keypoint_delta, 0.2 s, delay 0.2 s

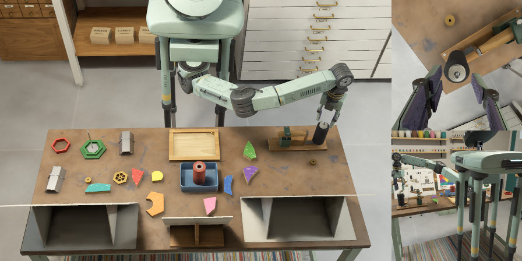R 539 1373 1158, 0 100 0, -87 0 49, 46. Base. Camera 1551, 1 78 62, 100 -1 0

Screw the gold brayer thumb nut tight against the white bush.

R481525442487501484513501517 B500500500
